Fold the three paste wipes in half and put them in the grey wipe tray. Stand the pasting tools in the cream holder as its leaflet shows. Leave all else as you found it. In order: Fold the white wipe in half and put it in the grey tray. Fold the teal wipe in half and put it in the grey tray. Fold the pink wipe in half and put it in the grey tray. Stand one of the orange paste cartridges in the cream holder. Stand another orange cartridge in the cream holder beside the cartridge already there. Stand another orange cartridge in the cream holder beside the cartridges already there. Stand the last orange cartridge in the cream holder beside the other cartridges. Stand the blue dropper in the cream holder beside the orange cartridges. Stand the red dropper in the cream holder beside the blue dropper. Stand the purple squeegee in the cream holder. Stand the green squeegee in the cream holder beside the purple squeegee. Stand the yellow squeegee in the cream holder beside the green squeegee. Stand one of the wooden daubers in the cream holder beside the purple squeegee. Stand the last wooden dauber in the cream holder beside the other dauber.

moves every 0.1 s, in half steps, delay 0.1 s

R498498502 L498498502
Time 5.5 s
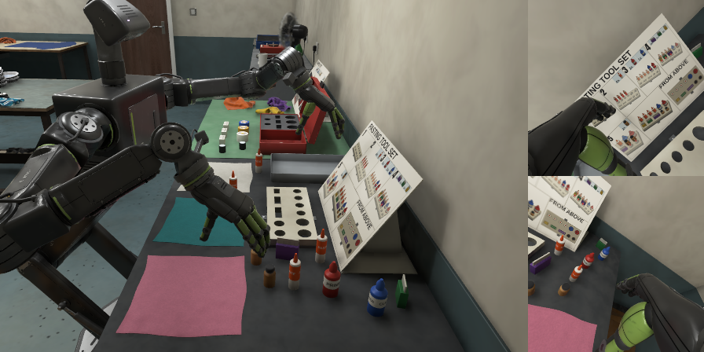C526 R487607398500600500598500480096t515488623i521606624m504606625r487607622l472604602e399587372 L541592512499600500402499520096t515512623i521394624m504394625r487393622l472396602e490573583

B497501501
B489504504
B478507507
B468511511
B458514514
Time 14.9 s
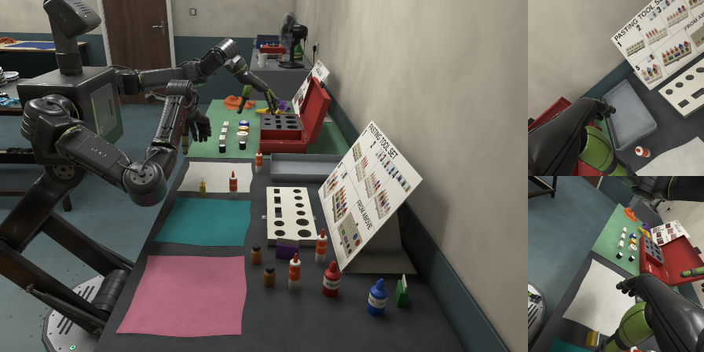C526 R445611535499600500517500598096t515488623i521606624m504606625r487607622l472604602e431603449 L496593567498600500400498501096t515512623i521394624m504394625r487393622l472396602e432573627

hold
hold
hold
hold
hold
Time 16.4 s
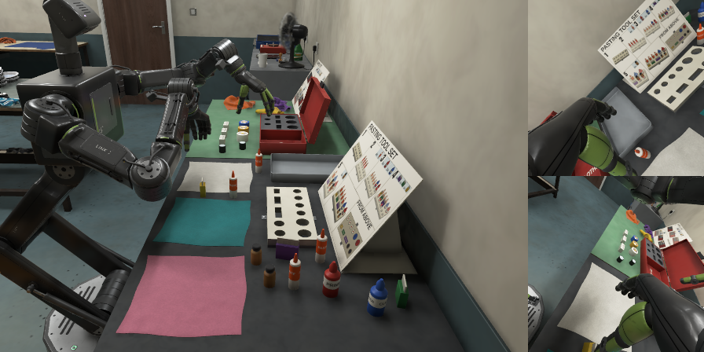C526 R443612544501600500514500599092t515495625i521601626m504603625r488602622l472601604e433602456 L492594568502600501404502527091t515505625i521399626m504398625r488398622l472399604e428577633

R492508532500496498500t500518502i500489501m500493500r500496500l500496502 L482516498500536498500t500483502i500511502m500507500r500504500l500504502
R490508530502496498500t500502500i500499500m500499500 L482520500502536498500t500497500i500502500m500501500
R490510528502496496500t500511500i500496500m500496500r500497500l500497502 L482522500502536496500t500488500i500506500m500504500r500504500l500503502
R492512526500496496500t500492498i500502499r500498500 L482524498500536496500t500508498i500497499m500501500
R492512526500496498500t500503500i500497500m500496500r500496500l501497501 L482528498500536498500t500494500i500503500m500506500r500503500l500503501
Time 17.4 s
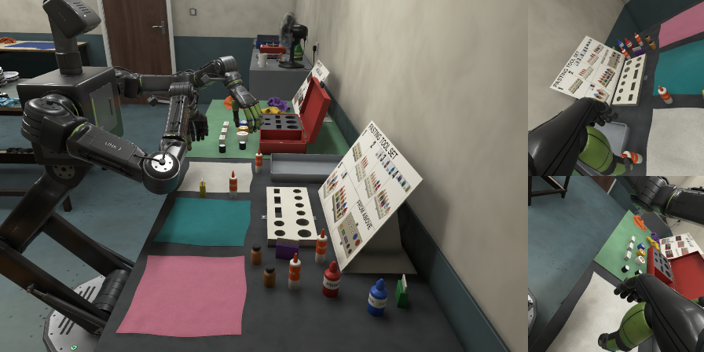C526 R440619559506600499507500600066t515511625i521590626m504592625r488592622l472594607e435605467 L484608568506600500439504579071t515493625i521408626m504407625r488408621l472406607e421587641

R492518520500496498500t499490499i500500499m500497500r500497500l500497501 L484538498502536498500t500500499i500501500m500501500r500503500l500503501
R492524518l501498501 L486542498504536498500t500493499i500506500m500505500r500502500
R492530516500498498500t500496499i500499499m500498500r500497500 L486550498504534500500t499509500i500499500m500501501r500503500l500502501
R492540514500496498500t500504500i500499500m500499500 L486558496504534500500m500502500
R492546512t500502500i500498500m500498500r500497500l500498500 L488568496504536498500t500505500i500499500m500501500r500503500l500502500
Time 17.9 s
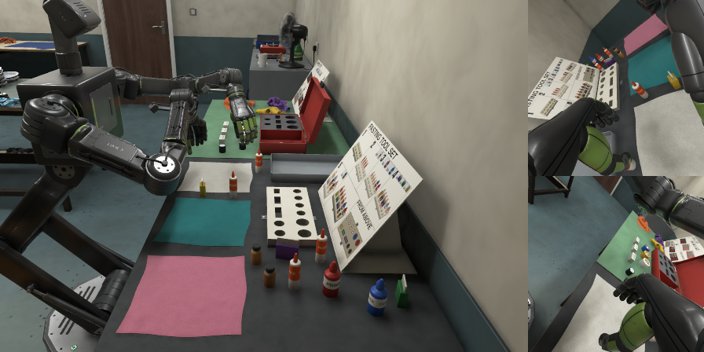C526 R438625564507600499504500600066t515507624i521587625m504587625r488588622l473590609e434608471 L480619568508600500469503595056t515486624i521416626m504414625r488412621l472410609e420592641

R494548510502498498500t500506500i500496500m500498500 L488568496502534498500
R494546510502498498500t500501500i500499500m499500500r500498500l499498500 L490564498502528498500i500498500l500502500
R494536506t500499500m500499500 L492552498502522498500t500495500i500501500m500501500l500501500
R496526504i500501500m500499500 L492540498502518500500t500499500
R498514500 L494520498502510500500t500495500m500501500
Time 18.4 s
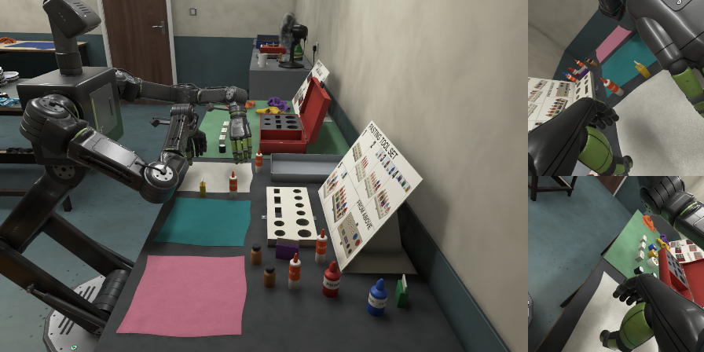C526 R437638568508600500501500600060t515510624i521585625m504586625r488585622l472586609e430615472 L478638568509600499498501600059t515489624i521414626m504415625r488415621l473413609e419601638

R498504498 L498504498t500502500
hold
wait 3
L498496498
L496494496
hold
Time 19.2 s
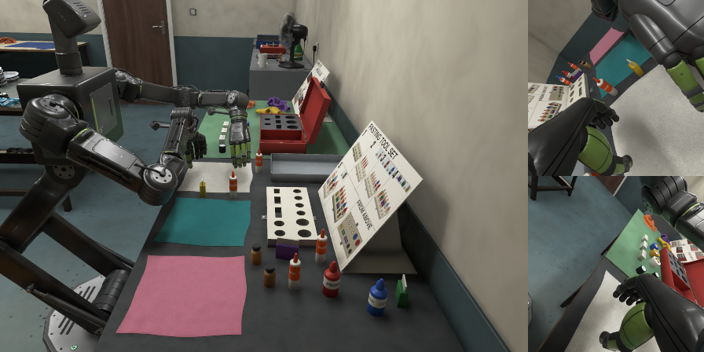C526 R437640568508600500501500600061t515509624i521585625m504585625r488585622l472586609e430616472 L478640568509600500501500600060t515490624i521415626m504416625r488415621l473413609e420601638

hold
hold
R498508498 L500510496
R498520498500498498500 L500522494
R496534498 L500536492
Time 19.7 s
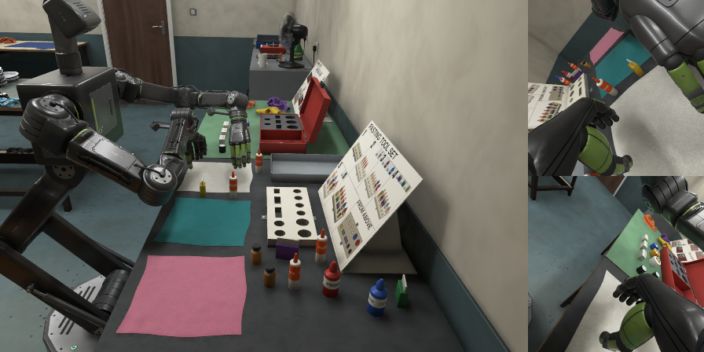C526 R437642568509600500501500600061t515509624i521585625m504585625r488585622l472586609e429617471 L478642567509600500501500600060t515490624i521415626m504416625r488415621l473413609e419602638

R496540498 L502542490
R496534498500500500500 L502534490
R496524498 L500522492
R498510498 L498510496502500500500
hold
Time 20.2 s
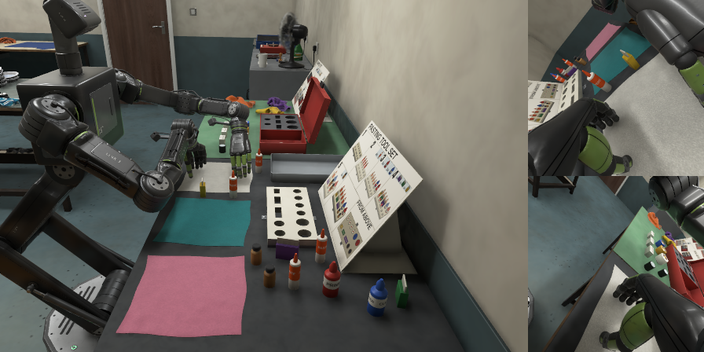C526 R437650568509600500500500600061t515509624i521585625m504585625r488585622l472586609e427621470 L478650565509600500501500600060t515490624i521415626m504416625r488415621l473413609e419605636

R498498500
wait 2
R498500498 L500500500
R498502498 L500504500
R500506498 L498506498
R500506498 L498504498
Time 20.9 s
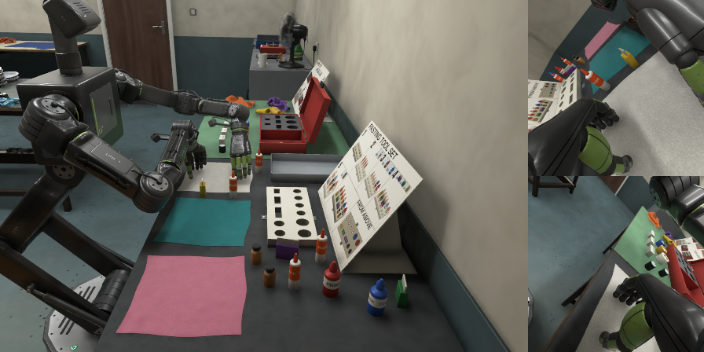C526 R437651568509600500500500600061t515509624i521585625m504585625r488585622l472586609e427621470 L478651566509600500501500600060t515490624i521415626m504416625r488415621l473413609e419606635

R498506498 L498504498
R498504498 L498504498
R498506498 L498506498
L498506498
Li500500499
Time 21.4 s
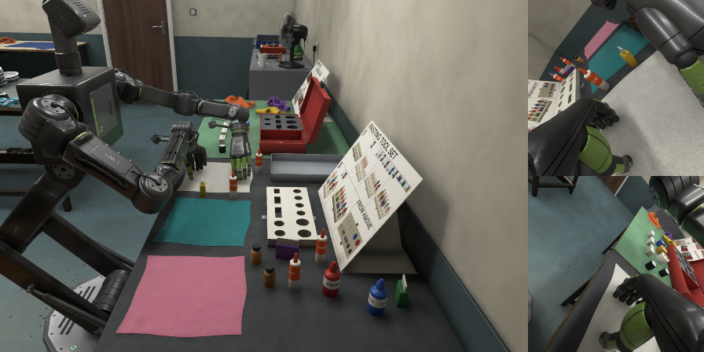C526 R437651568509600501500499600061t515509624i521584625m504585625r488585622l472586609e426621470 L478652565509600500501500600059t515490624i521416626m504416625r488415621l473413609e419606635

Rt500501500i501499500r500495500l500496500 L500506500i500499500r500504500l500503500
Rt501510500i500495500m500497500r500494500l500494500 Lt500493500i500502500m500502500r500506500l500506500
Rt501519498i500490499m500495499 Lt501486499i500506500m500504499
Rt502526497i500487499m500493499 L498506500502500500500t501479497i500510499m500506499r500503500
Rt502528495i500485499m500493499r500497500l500498500 Lt501482497i500512499m500507499r500504500l500503500
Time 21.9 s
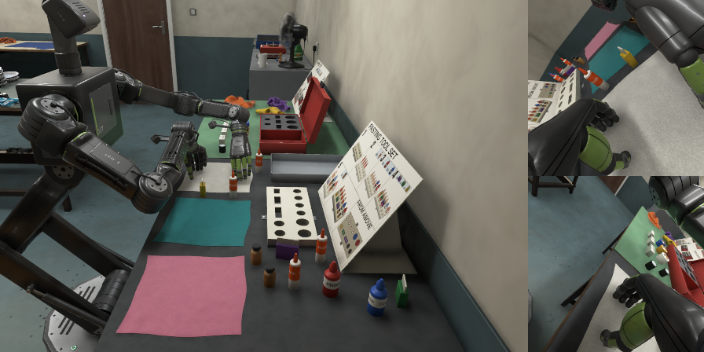C526 R437651568509600500500500600050t515516624i521580625m504581625r488579622l472580609e426621470 L478652565509600499501501600048t516481624i521417625m504418625r488420621l473419609e419606635

Rt502517496i500488499m500492499r500493500l500494500 Lt500492499m500506500r500506500l500505500
Rt500504499m500494500r500493500l500493500 Lt500499500r500506500l500505500
Rt499494502i500495500m500498501r500497500l500497500 Lt499505501i500507500r500502500l500502500
R500506494t499485504i500502501m500503501r500503500l500503500 Lt499511502i500504500m500498501r500498500l500498500
Rt499481504i501506501m500505501r500506500l501506500 Lt499514502i500502500m500497501r500495500l500495500
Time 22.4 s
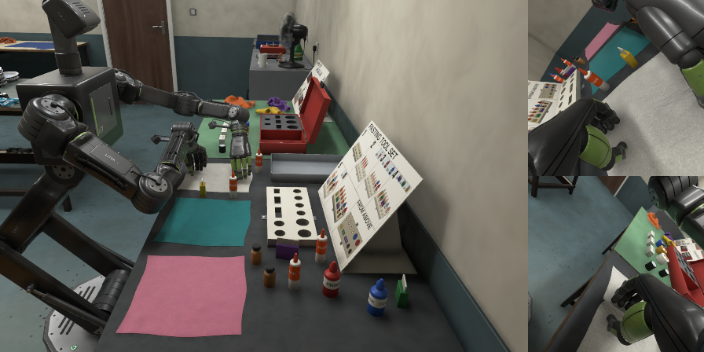C526 R437652568509600501500499600027t516531622i520572625m504573625r488574622l472575609e426622470 L478652565509600499501501600036t515473623i521421625m504425625r488426622l472424609e419607635

Rt499485502
Rt499488501i501507500
Rt499488501i500507501m500501500l500501500 Lt500503500
R498506496t500488501i500508501 Lt500504500i500503500
Rt500488501i500507501 Li500504501
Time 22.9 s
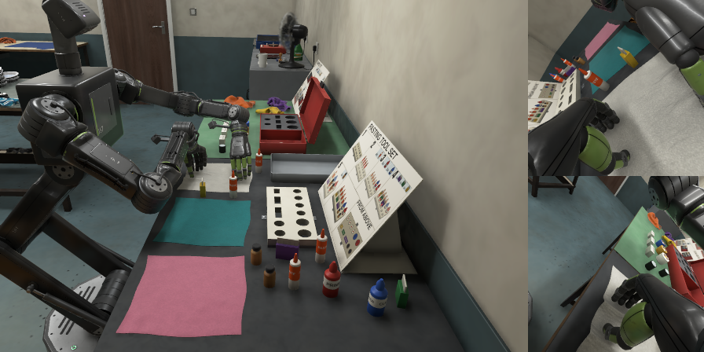C526 R437651568509600501500499600043t515519624i521575625m504578625r488578622l473580609e426621470 L478652565509600499501501600047t515483624i521420625m504422625r488422622l472419609e419607635

Rt500490500
Rt500497500i500503500r500496500l500496500 Lt500500501i500505500m500502500r500502500l500502500
Rt501507500i500498500m500498500r500493500l500493500 Lt501489499m500503499r500505500l500505500
Rt501518498i500493499m500496499 Lt502478496i500510498m500505498l500505500
Rt502527495i500488498m500494498 Lt502472493i500515497m500507498r500504500l500504500
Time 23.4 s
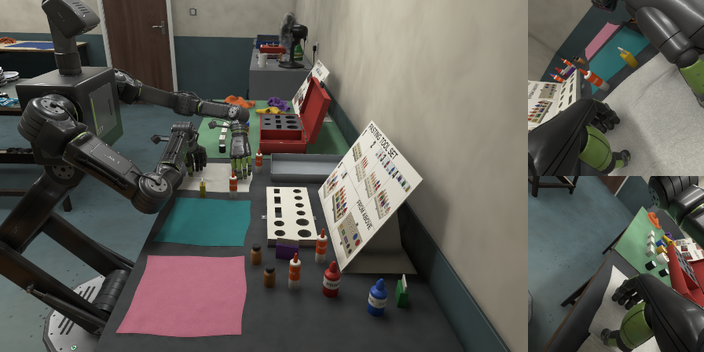C526 R437651568509600501500499600047t514515624i521576625m504577625r488573622l473575609e426621470 L478652565509600499501501600041t515479624i521421626m504425625r488425622l472423609e419607635

R498504498t503532491i500483497m500493498 Lt501481495i500515498m500507499r500504500l500504500
R498504498t502520494i500485497m500493499r500497500l500497500 Lt499515504i500503501m500498502r500499500l500499500
R498504496t499486504i500504501m500503501r500499500l500499500 Lt498520505i500501501m500498502r499500500l500501500
Rt498477507i500511503m500502502r500501500l500501500 L498506504i500501501l500499500
R500504498i500513503 Lr500501500l500501500
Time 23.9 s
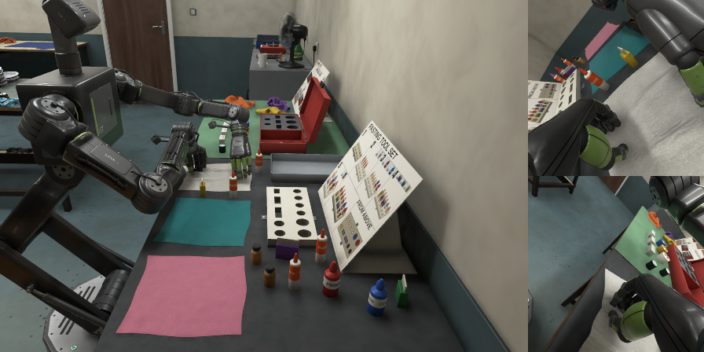C526 R437652568509600500500500600016t516536621i521563623m504571624r488570622l473572609e426622470 L478652565509600499501501600033t515475624i521427625m504428625r487427622l472426609e419607635

R500506498t499488502i501512503m500500501
Rt500492502i501510502m500498500r500498500l500499500 Lr500504500l500504500
Rt499492502i501510502 Lt501490498i500506499m500503499r500506500l500506500
R498506498t500492502i501510502 Lt502480495i500511497m500506498
Rl500499500 L498506504t503473492i500516496m500507498
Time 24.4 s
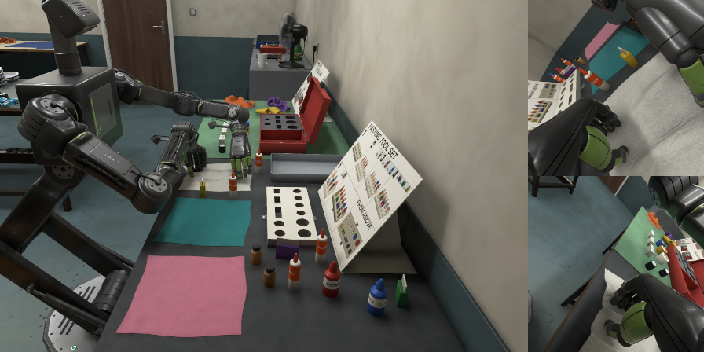C526 R437651568509600501500499600028t515527624i521568625m504570625r488570622l472572609e426621470 L478652565509600499501501600024t516469622i521429625m504431624r487433622l472431609e419607635

R500506498t500495501i500505501r500497500l500496500 Lt502484495i500513497r500502500l500501500
R498506498t500507499i500497500m500498500r500495500l500494500 Lt501488496i500512497m500505499r500503500l500503500
R498504498t501517496i499492498m500495499 L498502502t498520507i500493503m500498502r500498500l500498500
Rt502522493i499488497m500494498r500497500l500497500 L498504502i500491503
Rt502520492i500487496m500493498r500497500l500497500 Lt498515506i500492503r500502500l500502500
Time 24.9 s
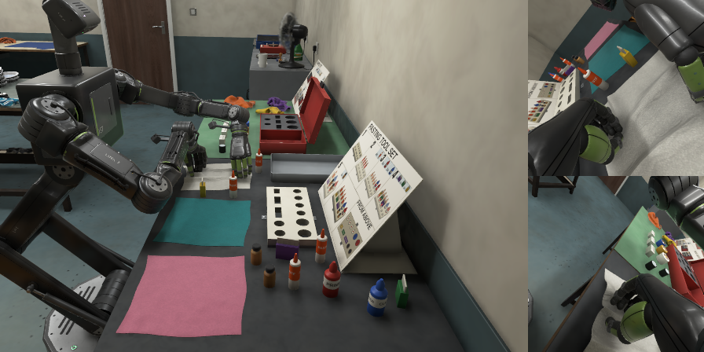C526 R437651568509600500500500600015t516537622i521566625m504566625r488565622l472567609e426621470 L478652565509600500501500600008t516461621i521440623m504435624r487434622l472432609e419607635

R500504496t501510496i500491498r500497500l500497500 Lt499505501i500494502m500501500r500501500l500501500
Rt500502500i500496499m500498500r500497500l500497500 L500506498t499505501i500494502m500501500r500501500
R500504496t500498502i500498500 Lt499506501i500493502
R500506496t499495503m500500501r500497500l500498500 Lt499506501
Rt499493503i500500501l500498500 Li501491503
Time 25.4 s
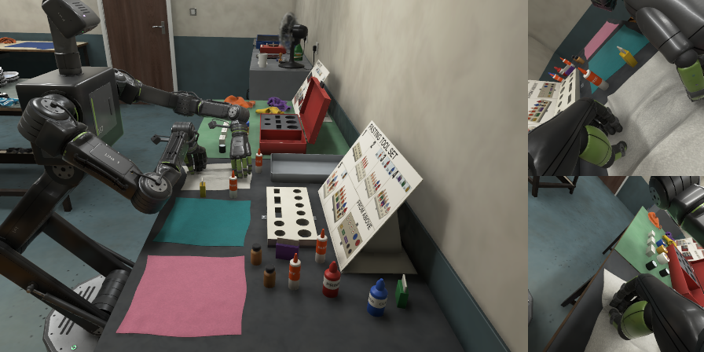C526 R437652568509600501500499600002t516545620i521560623m504562624r488561622l472563609e426622470 L478652566509600500501500600017t515469624i521439624m504435625r487434622l472432609e419606635

Rl500498500 Lt499504501i501493502r500503500l500504500
Rt500496501r500498500l500498500 L498504498t501492498i500501500m500502499r500506500l500506500
Rt500496501 Lt502480494i499506498m500505498
Rt500496501i500502501 L498506498t503474491i499510497m500507498
R500506496t500498501i500501501 Lt501484494i500508498m500505499
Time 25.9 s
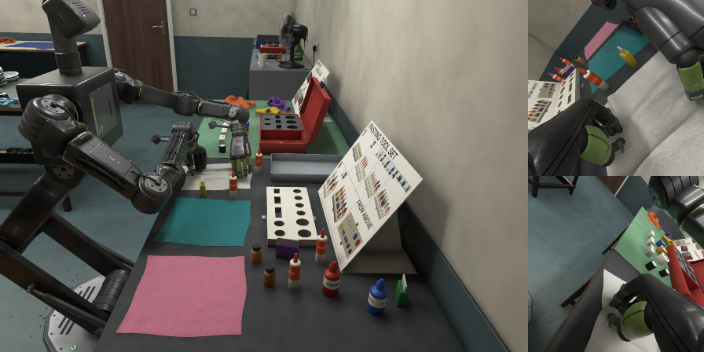C526 R437652568509600501500499600008t516538622i521559624m504562624r488558622l472560609e426622470 L478652565509600500501500600004t516458621i521441624m504438624r487440622l472438609e419607635

R500504496t500505499i500497500m500498500 Lt498513505i501494502m500500502r500499500l500499500
Rt501513495i500493498m500496499 Lt499507503i500500501m500498501r500502500l500502500
R500506496t502515494i500492497m500495498l500499500 Lt499513504i500496501m500497501r500499500l501500500
Rt502513495i500491497m500495499r500499500 Lt500505502i500500501m500502500r500501500l500501500
Rt502516493i499488496m500495498 Lt500499500m500501500r500503500l500503500
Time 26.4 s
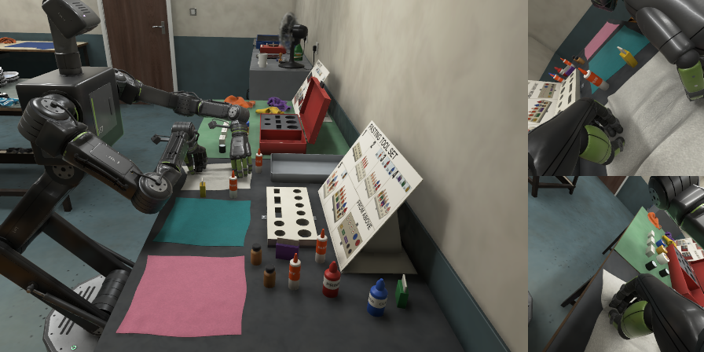C526 R437652568509600501500499600000t516544620i521558624m504559624r488558622l472559609e426622470 L478652565509600500501500600008t515463623i521441624m504439625r487440622l473439609e419607635

Rt502517492i499487496m500495498 Lt502485495i500506498m500504499r500503500l500503500
Rr500498500l501498500 Lt503474489i499511496m500506498r500503500
Rt503518491i500486495m501494498 Lt503474487i499514494m500508497
Rt503522489i500484494m501493498 Lt504476485i499517492m500508496l500501500
Rt504526485i499481492m501492497l500499500 L500506502t505476485i499519491m500507496r500501500l500502500
